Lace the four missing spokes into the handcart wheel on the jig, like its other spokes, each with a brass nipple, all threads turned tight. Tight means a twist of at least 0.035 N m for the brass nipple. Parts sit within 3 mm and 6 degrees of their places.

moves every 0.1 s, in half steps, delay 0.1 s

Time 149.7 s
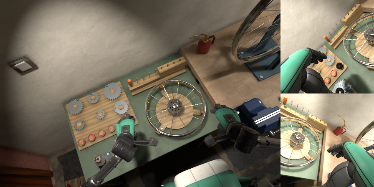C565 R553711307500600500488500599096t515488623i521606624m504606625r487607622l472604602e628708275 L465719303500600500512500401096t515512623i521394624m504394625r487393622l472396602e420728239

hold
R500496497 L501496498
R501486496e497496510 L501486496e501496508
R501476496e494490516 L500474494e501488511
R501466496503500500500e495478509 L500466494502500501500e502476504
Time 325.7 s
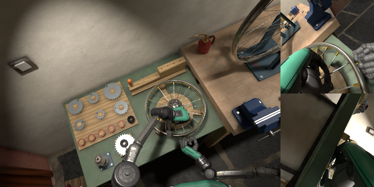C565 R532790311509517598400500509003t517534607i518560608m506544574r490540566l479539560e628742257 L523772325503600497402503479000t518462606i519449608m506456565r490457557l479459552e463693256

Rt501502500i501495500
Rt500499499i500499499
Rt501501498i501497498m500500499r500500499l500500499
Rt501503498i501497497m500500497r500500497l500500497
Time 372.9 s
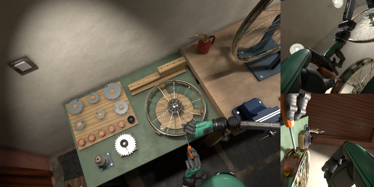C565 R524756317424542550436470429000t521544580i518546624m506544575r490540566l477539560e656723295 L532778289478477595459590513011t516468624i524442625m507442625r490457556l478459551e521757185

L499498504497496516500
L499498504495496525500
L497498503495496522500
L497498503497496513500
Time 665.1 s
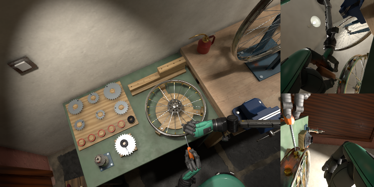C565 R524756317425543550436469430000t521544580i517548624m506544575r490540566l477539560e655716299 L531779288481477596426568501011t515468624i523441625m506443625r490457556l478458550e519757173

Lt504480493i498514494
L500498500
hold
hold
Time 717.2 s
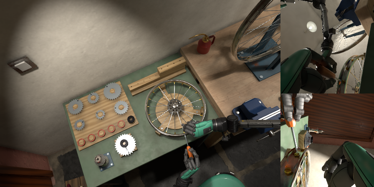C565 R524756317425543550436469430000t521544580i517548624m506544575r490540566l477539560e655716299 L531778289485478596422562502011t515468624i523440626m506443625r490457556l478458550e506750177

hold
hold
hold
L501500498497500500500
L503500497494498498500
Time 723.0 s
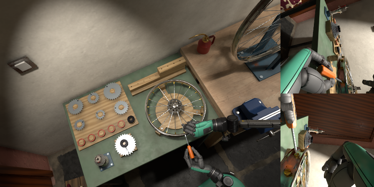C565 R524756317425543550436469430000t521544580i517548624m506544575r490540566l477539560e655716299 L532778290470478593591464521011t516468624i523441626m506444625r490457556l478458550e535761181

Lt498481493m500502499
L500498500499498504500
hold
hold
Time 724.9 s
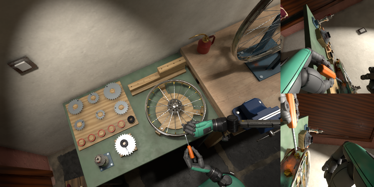C565 R524756317425543550436469430000t521544580i517548624m506544575r490540566l477539560e655716299 L532778290470477593595481526010t513467624i523440625m506444625r490457556l478458550e536760184

L500498500517514438500t500483494i498515494m500503499
L500498500515512442500t503483494
L502498501510508464500t506484495
Lt508484495m500505498
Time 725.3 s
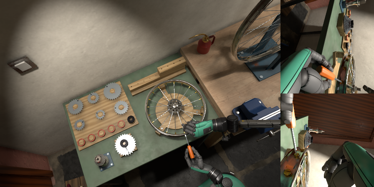C565 R524756317425543550436469430000t521544580i517548624m506544575r490540566l477539560e655716299 L532778290469480593577437512009t507466623i524442625m506442625r490457556l478458550e534761176

Lt508487496i497511496m500504499
Lt508489497i498509496m500502499
Lt508489497
Lt507488497m500501500
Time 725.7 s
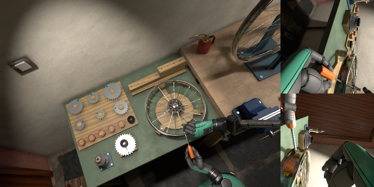C565 R524756317425543550436469430000t521544580i517548624m506544575r490540566l477539560e655716299 L532778290469480593573433510010t510467623i524442625m506443625r490457556l478458550e534761175

Li497511496
hold
hold
L500500500503502487500
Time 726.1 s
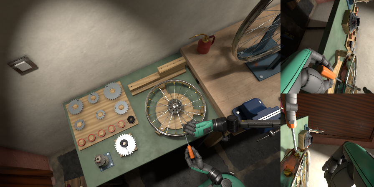C565 R524756317425543550436469430000t521544580i517548624m506544575r490540566l477539560e655716299 L532778290469480593574433510011t512467624i524441625m506443625r490457556l478458550e534761175

L500498500508506472500t506487496
L500498500508506475500
hold
L500500500500500497500
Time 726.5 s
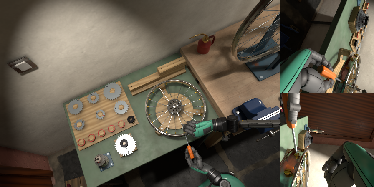C565 R524756317425543550436469430000t521544580i517548624m506544575r490540566l477539560e655716299 L532778290469481593564423505011t513467624i524440625m506443625r490457556l478458550e533761173

hold
Lt506487497
L500498500
hold
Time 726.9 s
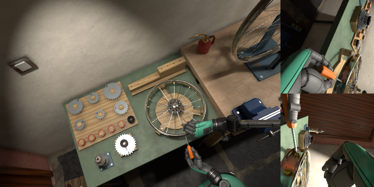C565 R524756317425543550436469430000t521544580i517548624m506544575r490540566l477539560e655716299 L532778290469481593563422505011t513467624i524440625m506443625r490457556l478458550e533761173

hold
Lt506486495
hold
L501500498499498507500i498513495m500502499
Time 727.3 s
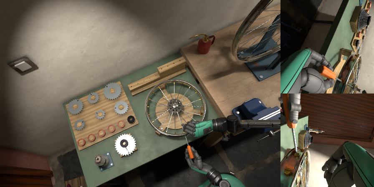C565 R524756317425543550436469430000t521544580i517548624m506544575r490540566l477539560e655716299 L532778290469481593563423505011t514467624i524440625m506443625r490457556l478458550e533761173

L501500496496496517500t505485495i498514495
L502502489496496517500
L505504485i497514495
L505504478507506477500t505484495
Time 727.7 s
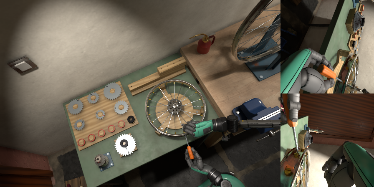C565 R524756317425543550436469430000t521544580i517548624m506544575r490540566l477539560e655716299 L532778289469480593569428508011t515467624i525440625m506444625r490457556l478458550e534761173

L508504472518514433500
L506498471524518407500t505482494i497515494m499502499
L505486475527520402500t505481494i496516494m499503499
L491474479525520422500t505481493
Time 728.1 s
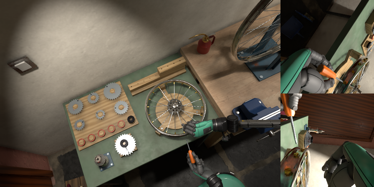C565 R524756317425543550436469430000t521544580i517548624m506544575r490540566l477539560e655716299 L534779284469483593536407495010t515467624i524440625m506444625r490457556l478458550e529759163

L470466480519518450500i497517493m500502499
L444456476517520465500
L422442468516522463500
L411432466512520458500
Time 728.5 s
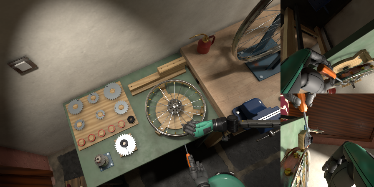C565 R524756317425543550436469430000t521544580i517548624m506544575r490540566l477539560e655716299 L528772279474482595489403478009t516466624i525439626m506445624r490457556l478458550e514751150

L407428470508514457500t504483494i495518493m501500500
L406428480504502456500
L405430487497492455500
L410432494492482454500
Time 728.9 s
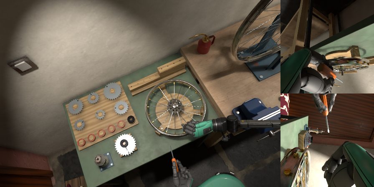C565 R524756317425543550436469430000t521544580i517548624m506544575r490540566l477539560e655716299 L508757272477484596457413475009t516466624i524439626m506445624r490457556l478458550e490725142

L412438501489470451500
L420446507489462454500
L429452512491460455500
R503494503506494505500 L437458517492458457500
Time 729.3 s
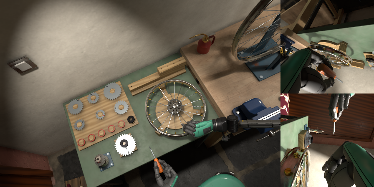C565 R524756317425543550436469430000t521544580i517548624m506544575r490540566l477539560e655716299 L489744272456502590434431469010t516466624i524439626m507445624r490457556l478458550e481707142

R507486504515484510500 L443462520492458457500
R509476508521472515500 L449468522495458456500e503552539
R504466511527462521500 L451470524495458456500e504556548
R485458508527454521500 L454472523494460455500
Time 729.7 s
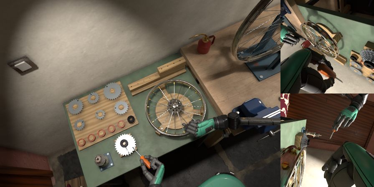C565 R525752318416532545447472420000t521544580i517548624m506544575r490540566l477539560e655715299 L475737275434525571427453450010t516466624i524439626m507445624r490457556l478458550e481714148

R459448504524450515500 L455472525495462454500
R431444501513454503500 L457478526494462452500
R407444494498462487500 L457480526491464452500
R395446487488476474500 L459480526489466451500
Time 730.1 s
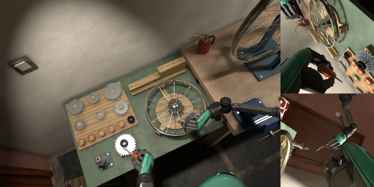C565 R517741318403517517480482404000t521544580i517548624m506544575r490540566l477539560e640709303 L465732280430553549433475430010t516466624i524439626m507445624r490457556l478458550e480722162

R391450483486492464500 L464478524489468451500
R389456481483504462500 L465480523488468450500
R389460481483514462500 L465482523488470450500
R404470483486516467500 L468484522487472447500
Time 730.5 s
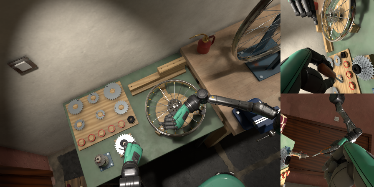C565 R496733315407537504487477404000t521544580i517548624m506544575r490540566l477539560e612698301 L458730284443577530444490418010t516466624i524439626m507445624r490457556l478458550e480722179

R428478488490516478500 L470488519487474447500t503483494m500500501
R458488493494512489500 L472490518487476447500
L473490516487478447500
R500500503500504500500 L480490514488482456500
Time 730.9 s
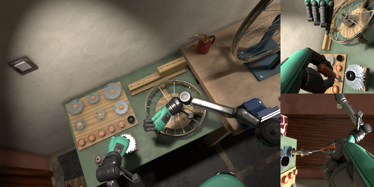C565 R478727311418557508472472408000t521544580i517548624m506544575r490540566l477539560e594692292 L451728288480597510462502407010t515466624i524439626m506445625r490457556l478458550e480716194

R502500504500502500500 L485494511491486468500
L490498505496490480500
hold
L497500497
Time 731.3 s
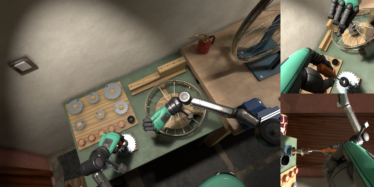C565 R477727312419557509470472409000t521544580i517548624m506544575r490540566l477539560e593692291 L449727291506600503473504404009t515466624i524439626m506445625r490457556l478458550e481709204

L498498499499500502500
hold
hold
hold
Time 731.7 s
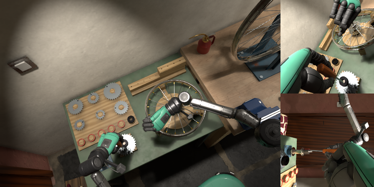C565 R477727312419557509470472409000t521544580i517548624m506544575r490540566l477539560e593692292 L448727290506600502474504404009t515466624i524439626m506445625r490457556l478458550e481709204

B501501499
B504503495
L500500500 B509507488
B515511480
